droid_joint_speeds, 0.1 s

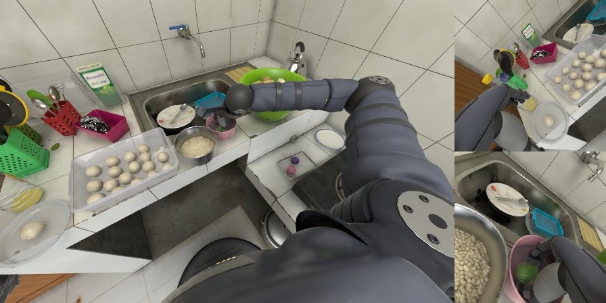R joints 89 53 -93 119 52 -75 73, 532 -191 216, 0 0 -100, 100 -3 0, 33, tips 19 23 124, 22 71 125, 5 71 125, -10 39 63, -21 38 56. L joints 21 81 35 136 97 -109 43, 322 352 423, 0 0 -100, -100 0 0, 96, tips 15 12 123, 21 -106 124, 4 -106 125, -13 -107 122, -28 -104 102. Torso joints 512. Head -24 52. Camera 119 -31 637, 56 -25 -79, -41 -91 0

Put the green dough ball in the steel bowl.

[0.00, 0.00, 0.00, 0.00, 0.00, 0.00, 0.00, 0.89, -0.016, -0.002, 0.002, 0.001, -0.012, 0.001, 0.000, 0.000, 0.000, 0.008, -0.005, -0.015, 0.000, 0.000, 0.000, 0.00, 0.00, 0.00, 0.00, 0.00, 0.00, 0.00, 0.00, 0.000, 0.000, 0.000, 0.000, 0.000, 0.000, 0.000, 0.000, 0.000, 0.000, 0.000, 0.000, 0.000, 0.000, 0.000, 0.000, 0.00, 0.00]
